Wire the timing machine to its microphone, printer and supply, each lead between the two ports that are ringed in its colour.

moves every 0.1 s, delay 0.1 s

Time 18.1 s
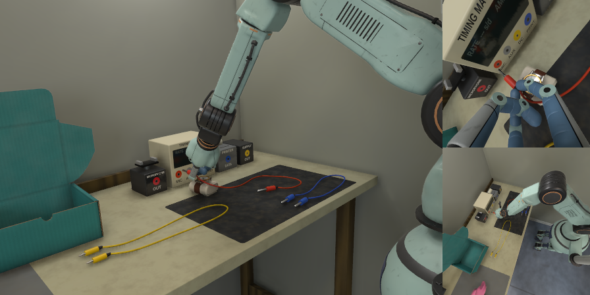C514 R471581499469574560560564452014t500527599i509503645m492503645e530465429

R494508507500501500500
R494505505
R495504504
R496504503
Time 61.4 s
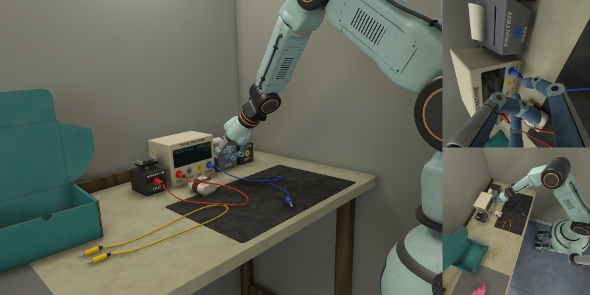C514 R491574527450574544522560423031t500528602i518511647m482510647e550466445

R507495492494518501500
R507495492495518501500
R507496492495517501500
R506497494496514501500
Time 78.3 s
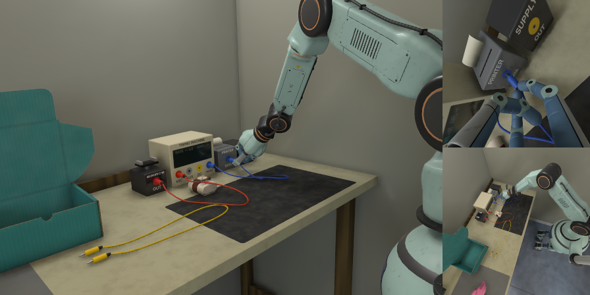C514 R503585545449566556544575451017t500528601i510507645m493507641e554478456

R489498511t500500501
R487497512501500501500t500500502
R487498512
R489498510
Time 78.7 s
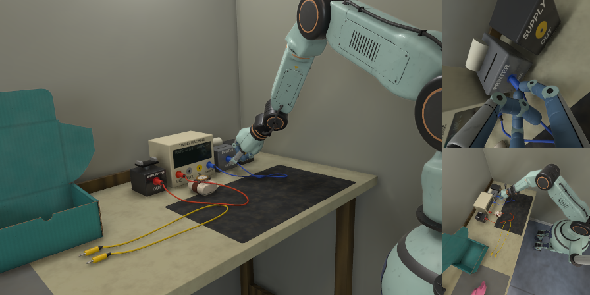C514 R500584548449566555545575451020t500528602i510510645m492509641e553480456

R489499510
Rt500500499
hold
hold
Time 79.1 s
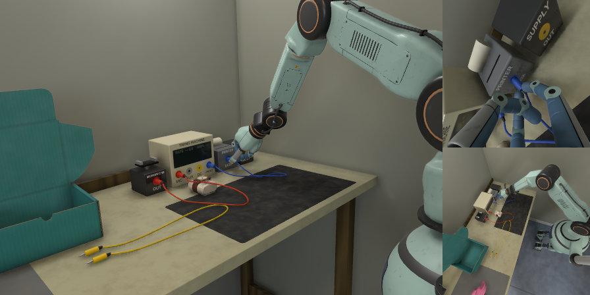C514 R500583548450566555545575451023t500528602i511514646m492511641e552480456

hold
R495504505
R498505502
R501506499t500500501
R502506497i491493496
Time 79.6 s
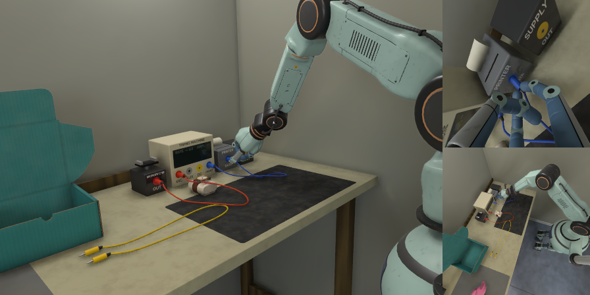C514 R500584547449566556544575451019t500528601i511510646m492506641e553480456

R501504498i491497496m506499498
Ri491500497m505502499
Rt500500499
Rt500500498
Ri507504500m491505502
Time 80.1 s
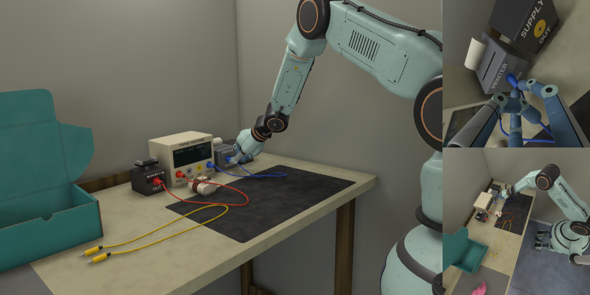C514 R501585547449565556544576452016t500528602i510506645m493503641e553479457

Ri509505499m492505499
Rm491504499
Rt500500501i509505499m489506501
Rt500500502i503502501m494504505
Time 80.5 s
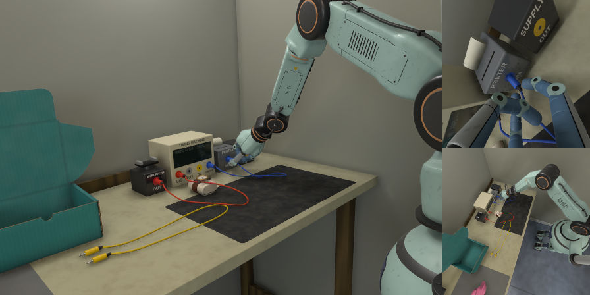C514 R501585547449565556544576452027t500528600i518510644m485507640e553480457

Ri500500502m498502504
Ri498499502m502500503
Rm502500502
Rm501500502
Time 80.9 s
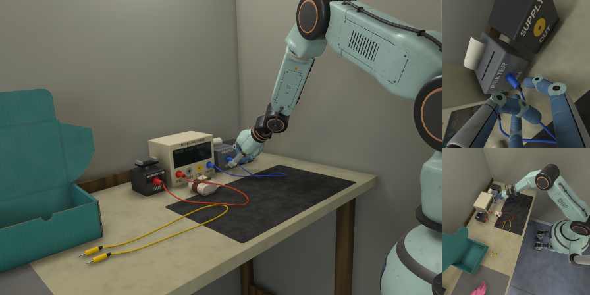C514 R501585547449565556544576452032t500528602i519511646m481511645e553480457

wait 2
R501497499
R502493498
R502487495500499500500
R501482490500498500500
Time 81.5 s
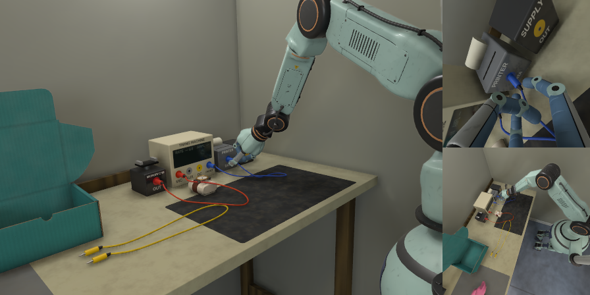C514 R501584546449565556544576452031t500528603i519511646m482511646e553478456

R497480481500496499500
R491481472499492498500
R485484462499489498500
R481487456499487498500
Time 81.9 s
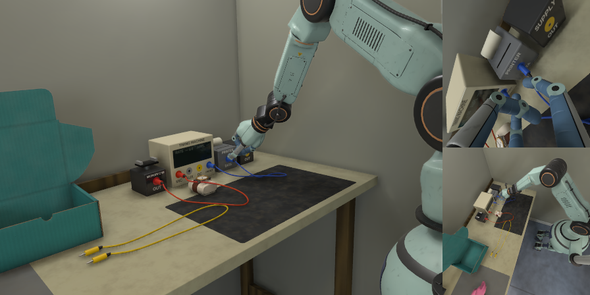C514 R499576538446566552548575455031t500528602i519511646m482511646e554470451

R479489452499485498500
R478492452499484498500
R478494451499484499500
R478496451498483499500
